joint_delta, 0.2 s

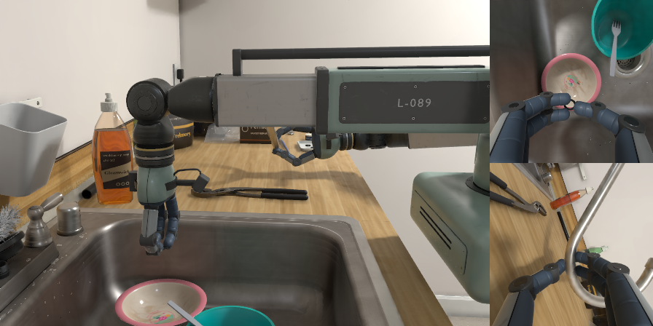R joints -44 77 246 93 -55 -84, 475 524 989, -17 98 -9, 29 13 95, 9, tips 0 -14 144, 12 12 146, -12 12 146. L joints 88 89 121 1 -89 -91, 70 710 898, 1 -1 -100, -100 5 -1, 4, tips 0 12 129, 12 -9 130, -12 -9 131. Torso joints 646. Camera -615 523 1227, 97 7 -25, 7 -100 1

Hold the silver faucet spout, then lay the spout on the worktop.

R500500500501500498491t500529484i500471482m500474485 L499479497497527488496t500499499i500502499m500502499
